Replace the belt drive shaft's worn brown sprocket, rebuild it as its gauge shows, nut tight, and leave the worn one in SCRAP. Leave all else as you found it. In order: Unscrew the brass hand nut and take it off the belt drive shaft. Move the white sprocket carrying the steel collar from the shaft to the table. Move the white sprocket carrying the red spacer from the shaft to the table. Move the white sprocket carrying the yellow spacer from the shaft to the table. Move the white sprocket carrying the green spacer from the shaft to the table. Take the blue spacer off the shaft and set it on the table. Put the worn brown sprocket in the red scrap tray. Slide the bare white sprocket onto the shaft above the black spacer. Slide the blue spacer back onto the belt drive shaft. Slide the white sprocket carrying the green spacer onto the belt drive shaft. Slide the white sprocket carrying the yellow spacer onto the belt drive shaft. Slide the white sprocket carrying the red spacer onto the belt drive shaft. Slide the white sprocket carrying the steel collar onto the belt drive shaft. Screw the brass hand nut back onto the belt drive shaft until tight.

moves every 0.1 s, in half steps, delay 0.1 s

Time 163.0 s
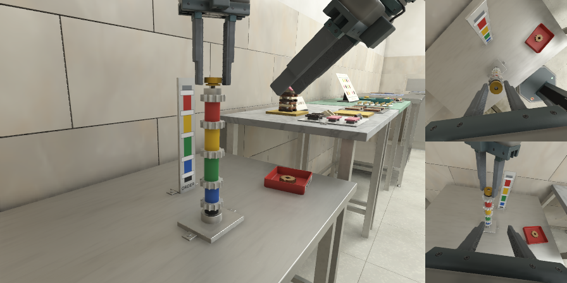C513 R535503369447571547567500575066e592418410 L502502383500600500596500529046e512455302

L503498499500454500500
L503498499500408500500e503490499
L504498501502372501500
L504496501502354501500e505480496
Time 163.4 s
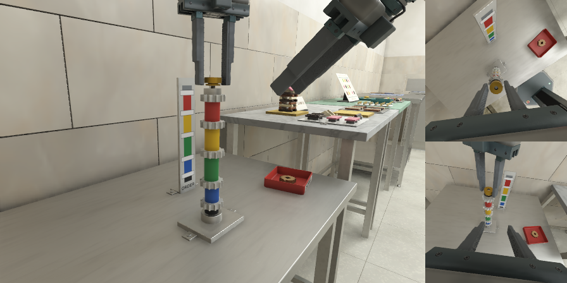C513 R535503369447571547567500575066e592418410 L502502383500600500589500545046e512455302

L504496501502348501500
L502498501500344500500e507476500
L502498501500344500500
L502498501500344500500
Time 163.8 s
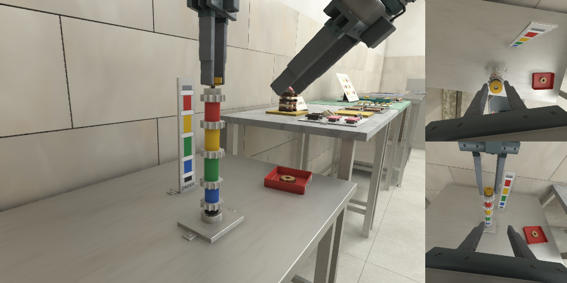C513 R535503369447571547567500575066e592418410 L502502383500600500531500595046e513452301

L504498501500344500500e509476501
L504498501500344500500
L504498501500344500500
L503498499500344500500e511474502
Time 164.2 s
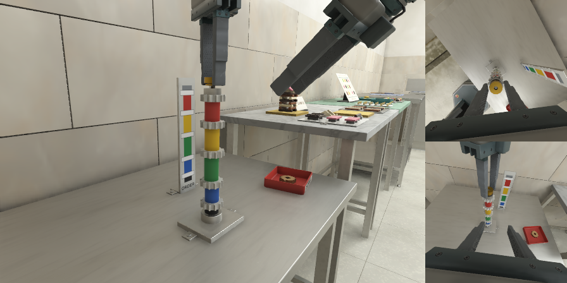C513 R535504369447571547567500575066e592418410 L502502383500600500450500587046e514448300

L502498501500344500500
L503496499500344500500
L503496499500344500500e512470503
L504496501500344500500
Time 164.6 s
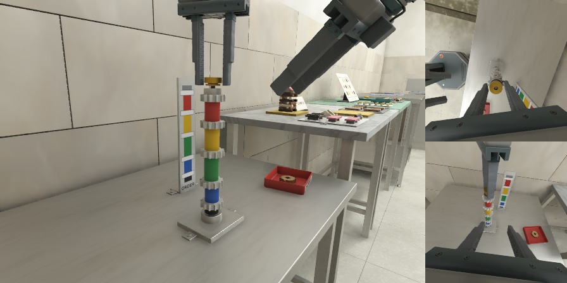C513 R535503369447571547567500575066e592418410 L502502383500600500402500522046e516444300

L504498501499344502500
L504498501500344500500e516468506
L502498501500342500500
L502498501500342500500e520464506
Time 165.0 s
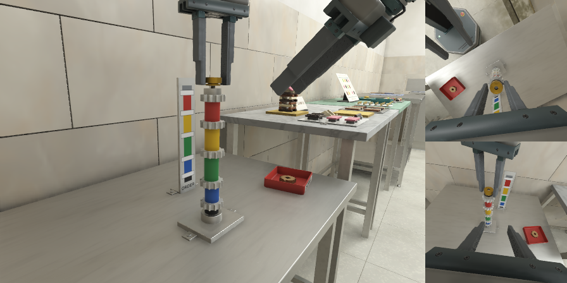C513 R535503369447571547567500575066e592418410 L502502383500600500418500442046e518439300

L502498501500344500500
L503498499500344500500
L503498499500344500500e522464510
L503496499499344502500
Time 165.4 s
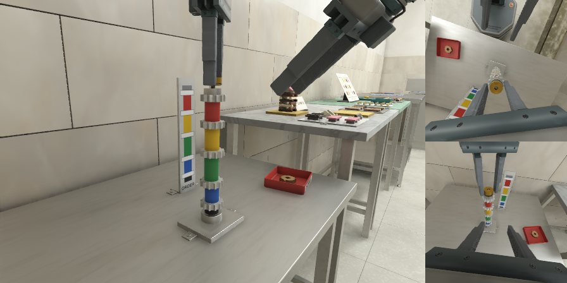C513 R535503369447571547567500575066e592418410 L502502383500600500488500401046e521433300

L503496499499344502500
L504496501501350503500e526464512
L503498499502380501500
L502498501502418501500
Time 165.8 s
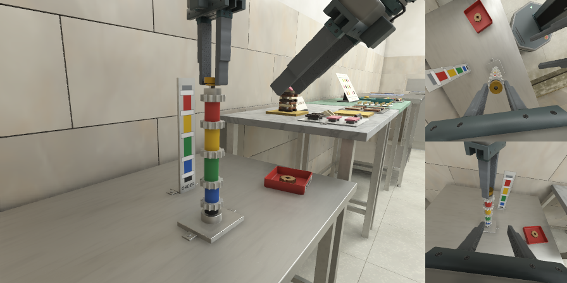C513 R535503369447571547567500575066e592418410 L502502383500600500565499424046e525427302

hold
L502498501500480500500
hold
L504498501500498500460
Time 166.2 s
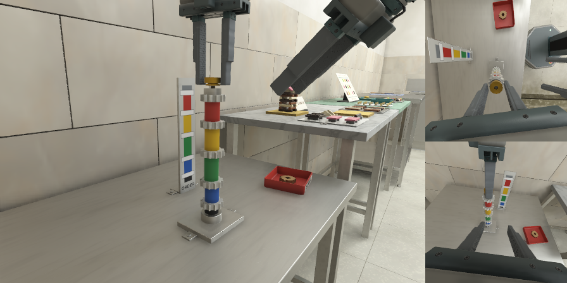C513 R535503369447571547567500575066e592418410 L502502383500600500587500451046e527424302

L504498501500500500460
L504498501500500500460
hold
hold
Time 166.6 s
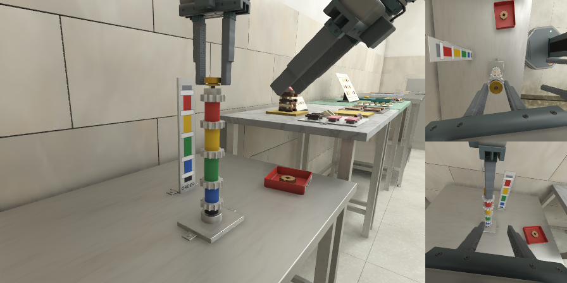C513 R535503369447571547567500575066e592418410 L502502383500600500588500452046e527424302

L503498499500500500460
L503498499500500500490
L503498499500500500490
L503498499500508500490
L503498499500544500500e492512504
L503498499500586500500
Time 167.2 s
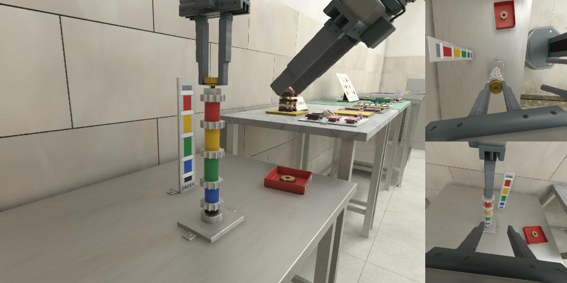C513 R535503369447571547567500575066e592418410 L502502383500600500588500452033e526425302

L503498499500620500500
L502498501500638500500e473540497
L502498501500644500500
L503498502500646500500
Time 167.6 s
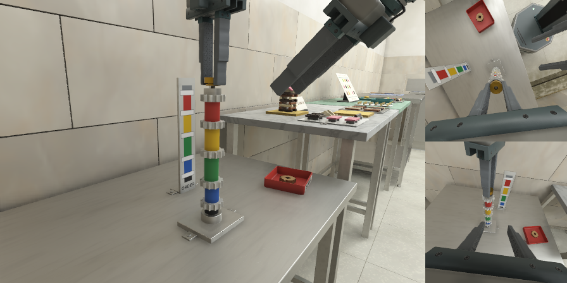C513 R535503369447571547567500575066e592418410 L502502383500600500543500410033e523430301

L503498502500648500500e478538500
L503498499500648500500
L503498499500648500500
L503498499500648500500e482536502
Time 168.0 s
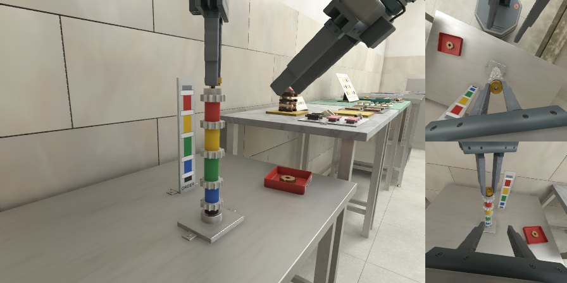C513 R535503369447571547567500575066e592418410 L502502383500600500476500403033e520434300

L503498499500648500500
L503498499500648500500
L503498502500648500500e484534506
L503498502500646500500
